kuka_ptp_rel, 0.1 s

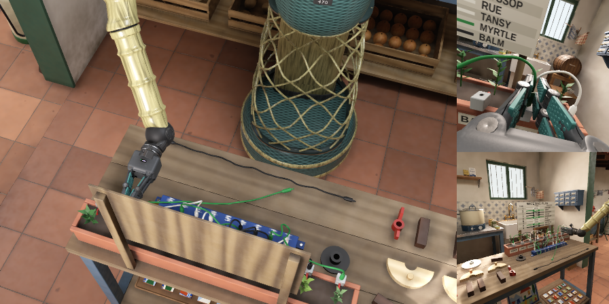R joints 114 44 23 97 -21 60 150, 946 -458 950, 99 -15 -2, -15 -99 0, 11. Torso joints 642. Base. Camera 1556 -59 2308, -51 -10 -85, -18 98 0

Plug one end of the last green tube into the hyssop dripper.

PTP_REL {A1 -0.31, A2 -0.06, A3 0.08, A4 -0.17, A5 -0.10, A6 0.09, A7 0.11}
GRIP(5.3)
